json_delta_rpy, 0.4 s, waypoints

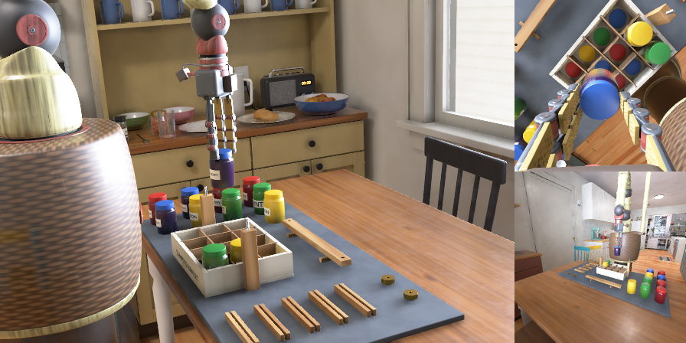R 392 150 288, -1 1 -100, -56 -83 0, 49. Camera 224 -1235 608, 17 95 -26, 98 -20 -7

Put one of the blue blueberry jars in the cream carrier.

{"arm": {"position": {"x": 56.6, "y": -84.1, "z": -20.6}, "rotation": {"roll": -0.6, "pitch": -0.3, "yaw": 0.0}, "grip": 0.34}}
